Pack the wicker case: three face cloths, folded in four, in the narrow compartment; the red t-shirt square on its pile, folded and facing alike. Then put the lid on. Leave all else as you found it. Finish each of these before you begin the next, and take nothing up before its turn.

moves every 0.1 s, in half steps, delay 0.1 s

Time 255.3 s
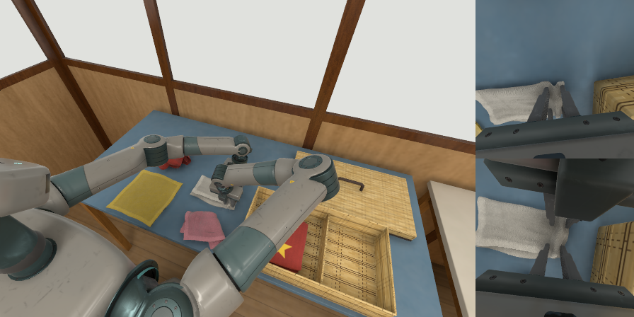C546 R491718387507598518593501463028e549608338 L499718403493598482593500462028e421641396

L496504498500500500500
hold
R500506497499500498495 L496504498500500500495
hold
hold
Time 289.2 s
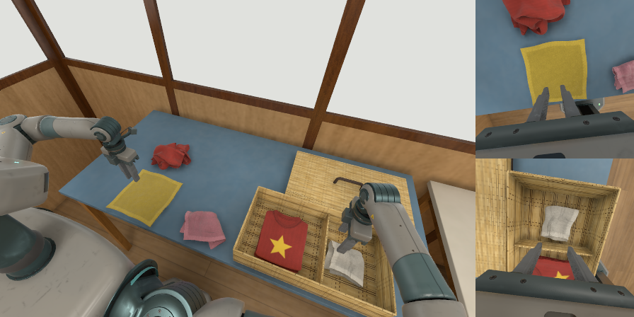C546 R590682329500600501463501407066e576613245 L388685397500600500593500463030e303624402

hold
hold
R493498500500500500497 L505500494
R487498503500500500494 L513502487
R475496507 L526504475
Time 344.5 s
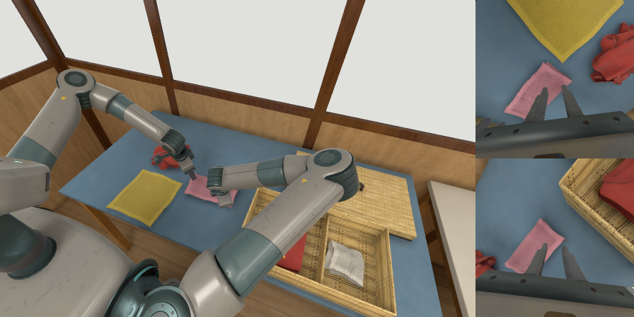C546 R488699383505593535531532411038e553594331 L448695413508598520453486587036e369589413

R495502504491458485500e485490514 L512496516491546512500
R496502501491458485500e495502509 L512496516491546512500
R496504501492458486500 L512496516491546512500
R496504501492460486503 L514496515490546510500
R494504502492462486500 L513496513492546509500
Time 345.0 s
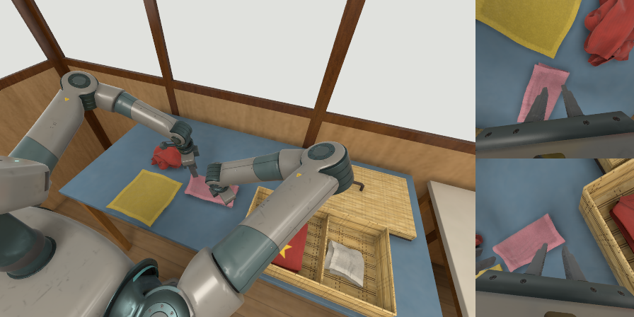C546 R487700384506595531560521423039e550593334 L451695416504599511486490598036e371592414

R495502504492464486500 L511496511490544507500
R497502502491466489500e489500511 L510496510492542506500e516516501
R497502502491466489500e498514507 L510496510492540506500
R496504501493468490500 L510496507494538505500
R498504501494472492500 L512498506495538504500
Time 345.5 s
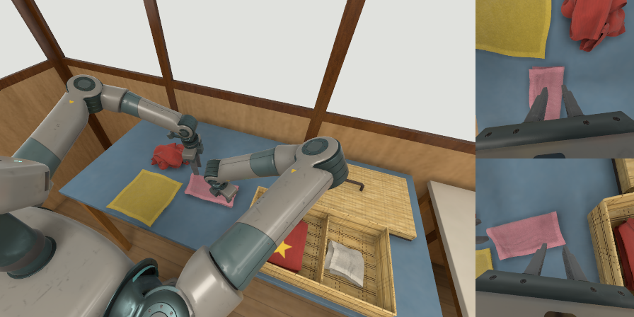C546 R487701385507596526580511440041e548592336 L454695419501600504517496598036e374595414

R497504502495476494503 L511500504495536504500
R496502501495478494500 L512500503494536502503
R496502501495482494500 L515500503492536503500
R498502501495486496500 L517500502492538503500
R498504501496490498500 L518502501493538500500e527518499
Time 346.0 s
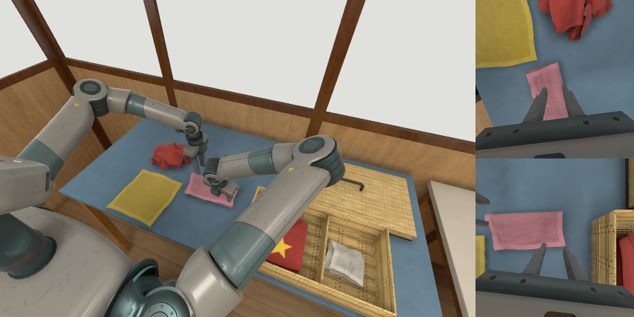C546 R486702386507597524588505453044e546592338 L457695420499600498543502590039e377599415

R498504501 L520502500493538500500e527522499
R498504501499494498500 L523500500493538500500e529522498
R498504501 L523502500493538500500e532528498
R498504501499494498500 L524502499493538500500e535524496
R498506501 L524504499493538500500
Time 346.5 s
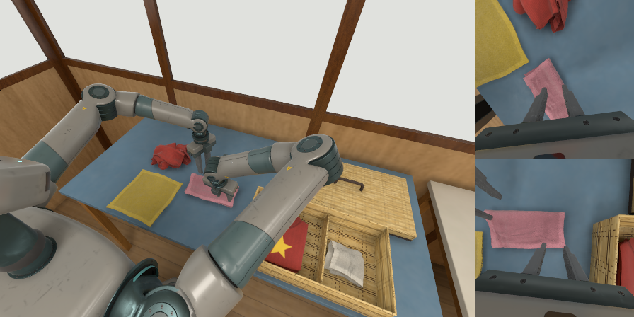C546 R486703386507597523590504457044e546592338 L462696420497600493567507574039e383603414

R500506503497496500500 L525502496493538498500
R500506503497496500500 L525504496493538498503
R500506503 L525504496493536498500
R500508503499496498500 L526504498493536498500
R500508503499496498500 L526504495493534498500
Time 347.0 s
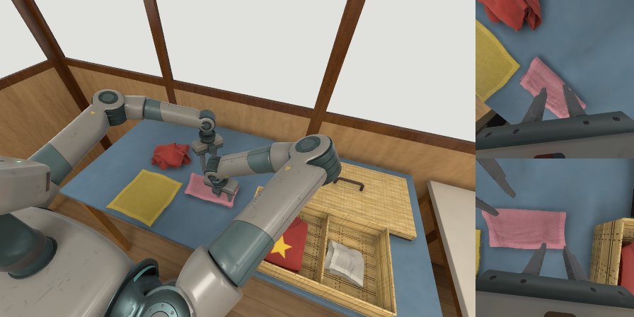C546 R486705387506598521592503460044e545593339 L467697420496599488585510552042e389607413

R500508503 L527506492493534498500
R500506503500496500500 L527504492495534496500e535520490
R500506503498496501500 L525506493495532496500e537518489
R501506504 L525506493495530496500
R500508503499498498500e502520503 L524506492496528498503
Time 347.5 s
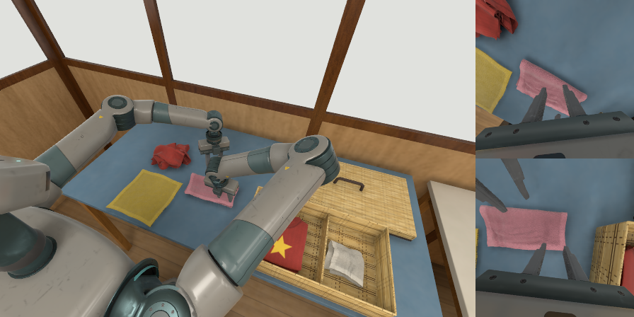C546 R487707388506598520593502463044e545594340 L473698419494599485595510530042e396611411

R498508504499498498500e505526504 L521504491498528497500
R498508504499496498500e505520504 L521504491498526497500
R500508503e501514504 L521506489496526495500
R500508503e496508505 L521510489496524495500
R500508503500498500500 L522512486498524494500
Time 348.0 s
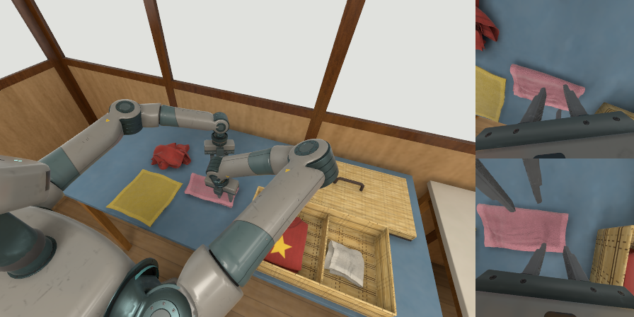C546 R487709389506598520593501464044e545597340 L478700417493598483599509510045e402614409

R500508503 L523514487499524496500
R500506503497498500500 L523516485499524496500
R500508503497498500500 L524518482498524497500
R500506503 L525520480496522495500
R500506503500498500500 L524522482496522495500
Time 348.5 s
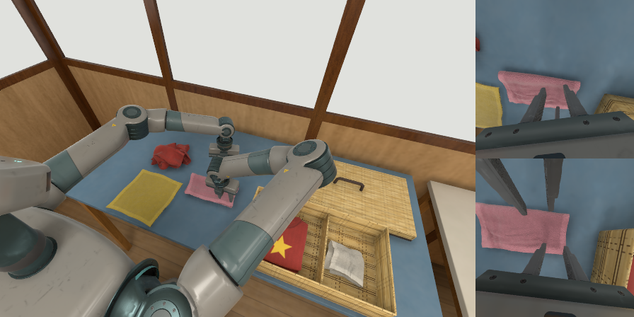C546 R487711390506598518594501466044e545599341 L484704414493598483600506493045e407619407

R500506503 L524522482498522494500
R500506503500498500500 L523522480499522496500
R498504501 L523522480499520496500
R497504502499498498500 L521520481499518496500
L518520484499516496500
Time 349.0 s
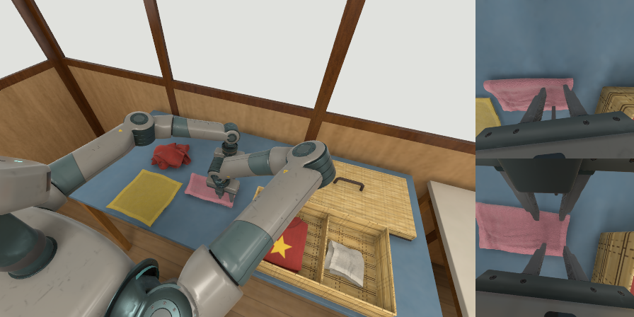C546 R488712391505598518594501467044e545600342 L489709410493598482597502477045e412623404

R498502501 L516518485499514496500e525516486
R498502501 L515516486498512497500e523512485
L511512489499510498500e519512485
L508508491499508498500e514514489
L505504494e508510491
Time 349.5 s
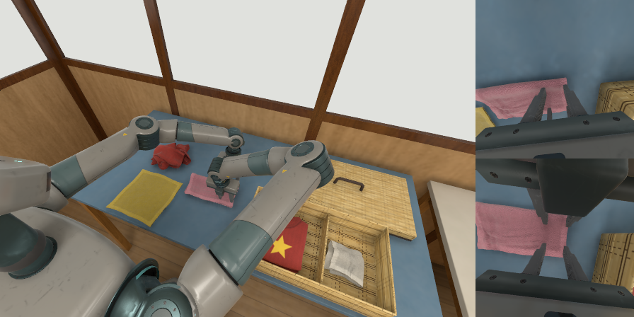C546 R488713391506598518594500467044e544600342 L493713408494598482595500469045e416626402

L502502496
hold
hold
hold
R497502500 L496502498
R497506500 L496506498
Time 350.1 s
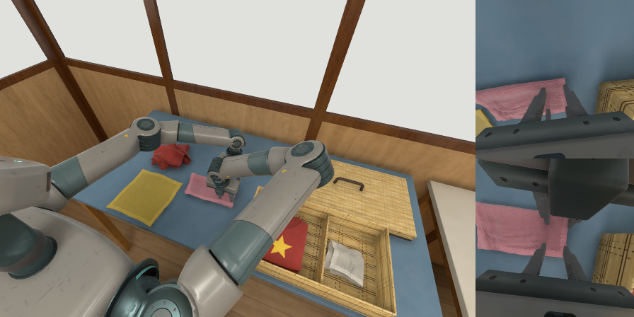C546 R488713391506598518594500467044e544600342 L493713408494598482595500468045e417626401

R497512500 L494512499
R497516500 L494516499502502499497
R494520499 L494518499502502499509
R494520499 L496518501
R494516499 L497514500500500500500
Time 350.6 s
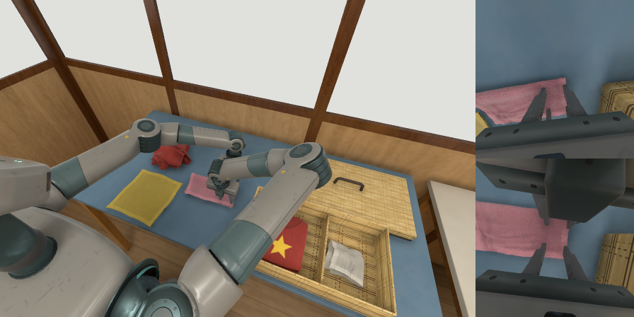C546 R487717391506598518594500467044e544603343 L493717408494598482594500467044e416628401

R497510500 L497510500
L497506500
R497506500 L497506500
hold
hold
R499506498500498500494 L497504500500500500495
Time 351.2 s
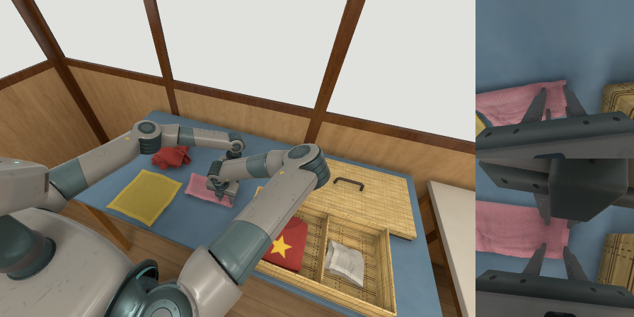C546 R487718392506598518594500467044e543604344 L493718408494598482594500467044e417629401

hold
R499506498
hold
R499506498500502500497 L496504498500500500496
hold
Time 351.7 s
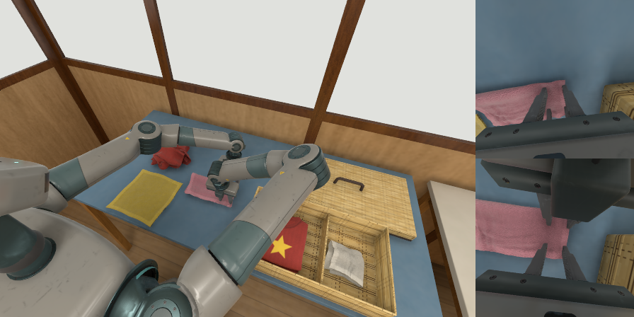C546 R487718392506598518595500468036e543604344 L493718408494598482595500467035e417629401

hold
hold
R499506498498500501495 L497504500500500500496
hold
R500506497500500500496 L497504500500500500495
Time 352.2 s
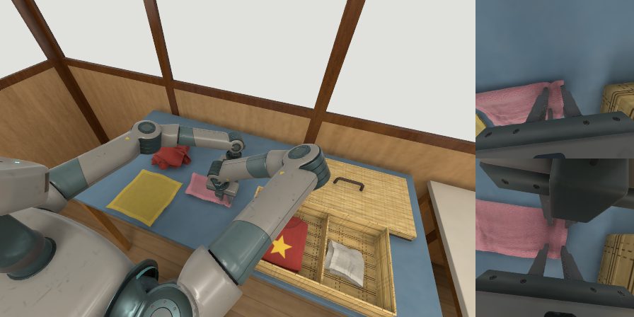C546 R487718392505598518595501467032e544604343 L493718408494598482594500467032e417629401

hold
R499506496500500500495 L496504498500500500496
hold
R498506497500500500495 L497504500500500500496
hold
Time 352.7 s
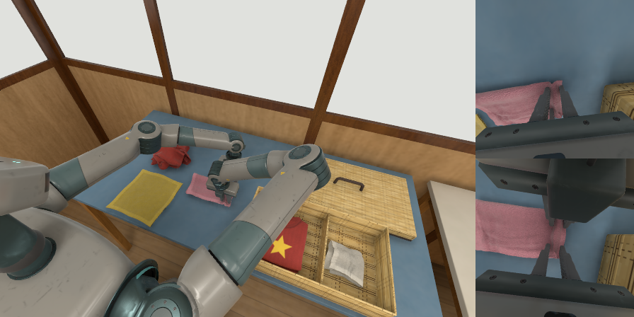C546 R487718392505598519595501467021e544604343 L493718408494598482594500467021e417629401

R498506497499500498495 L499504498499500498495
hold
R499506496497500500491 L497504500500500500492
R499506496498500501491 L497504500500500500492
R499508496498500501494 L497504500500500500494
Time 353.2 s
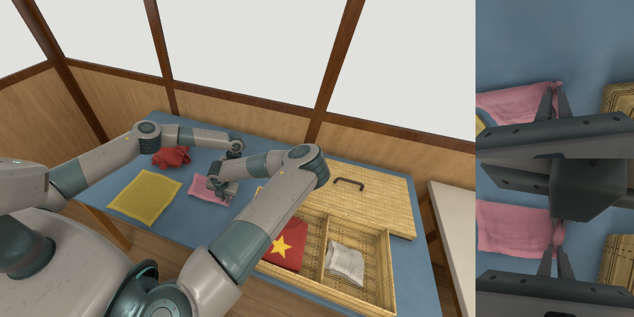C546 R487718392506598518595501467012e544604344 L493718408494598482594500467012e417629401

R499506496500500500494 L497504500500500500494
R499508496500500500495 L497504500500500500495
R499508496500500500495 L497504500500500500495
R499508496497500500495
hold
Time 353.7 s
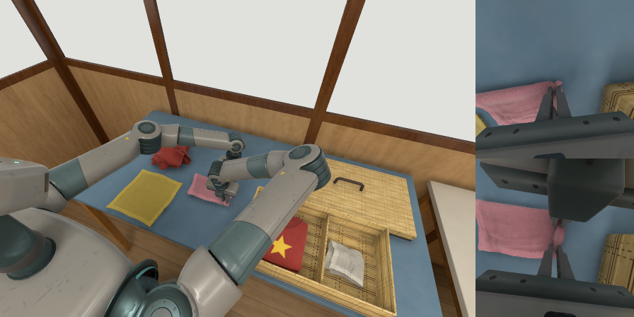C546 R487718392505598519595501467011e544604343 L493718408494598482594500467009e417629401

hold
R499508498500500500500
hold
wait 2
R498502497499500498500 L497500500499498498500
R496496498 L496492501
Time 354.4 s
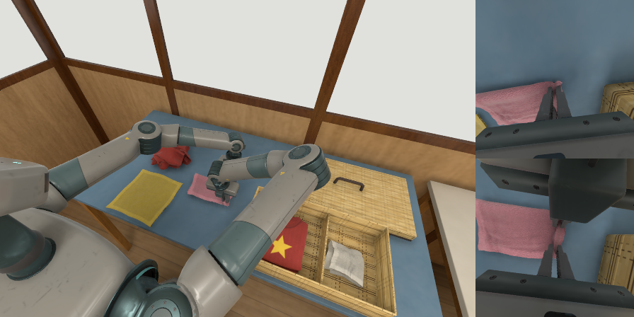C546 R487718392505598519595501468011e544604343 L493718408493598482594500467009e417629401

R493484498496500495500 L491482502498498494500
R490474500497502492500 L490470503500498493500
R486464501495502491500 L487460503497498490500
R483456501497502490500 L485454504497498490500e461476522
R483458501497500490500e464464522 L482458503496500488500e460478526
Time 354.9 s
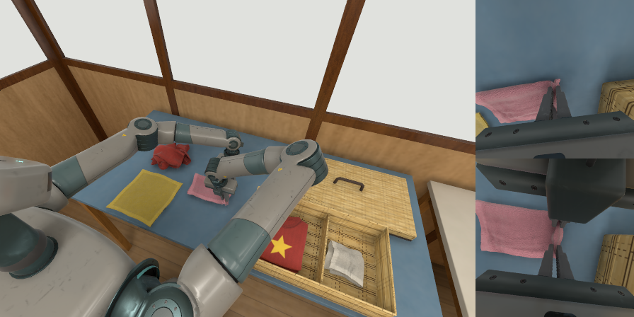C546 R486713392510598517594496467009e540599346 L491713408498598481595496468008e410626405

R483464501496500488500 L481464505496500488500e461482522
R480470503496500488500 L479470506496498488500
R478476504495502486500 L479474506495498486500
R473478508495502486500 L473476508495498486500
R469480509493502485500 L472478509495498484500
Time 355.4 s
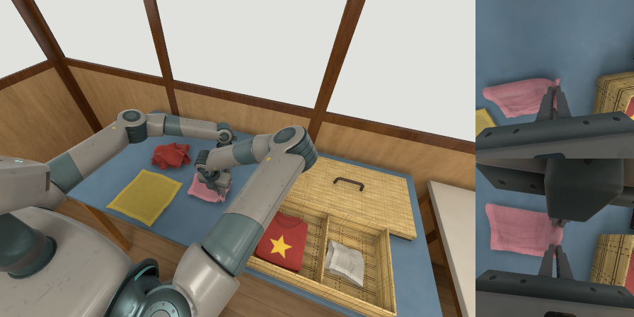C546 R483707393517597515594489467009e533594350 L488707409505597478594488469008e402623409

R465480510493502485500 L466480511495498484500
R462482509495502484500 L463482511494498482500
R462484509495502484500 L463484511494498482500
R465488510494502482500 L463486511494498482500
R465490510494502482500 L464488512494498482500
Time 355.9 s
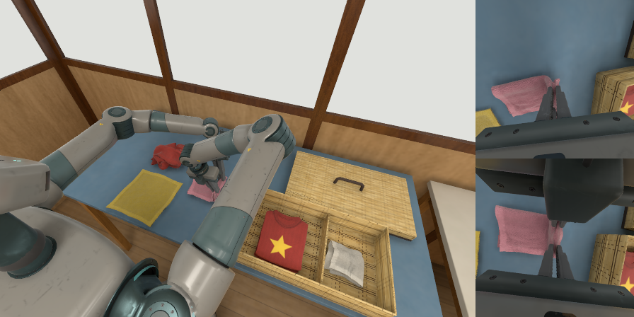C546 R476703396528595510591477466009e520591358 L481703412516595474593476471008e387623414

R466492508494502482500 L466492511494498482500e431514512
R466496508495500484500 L467496510494498482500
R468500507495500484500 L469500509495498484500
R469504509495500484500 L469502509495498484500
R469508509495500484500 L469506509494498482500
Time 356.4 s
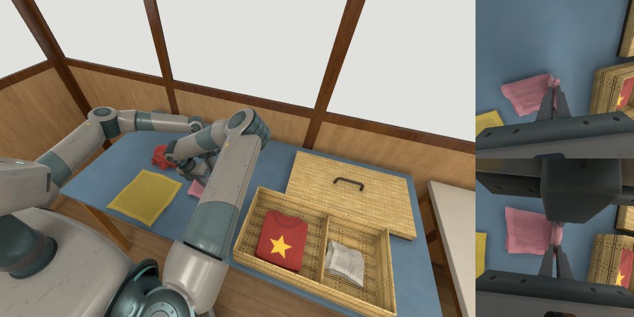C546 R468702398541591505587463467009e502593365 L473702414529591471589463473008e370627417

R470510508495500484500 L467510510494496482500
R469512506495500484500 L470512510494496482500
R472514506495500484500 L472514509495496484500
R474514505495500484500e440542521 L475514507495496484500
R478516504495500484500e451548518 L476514505493496485500
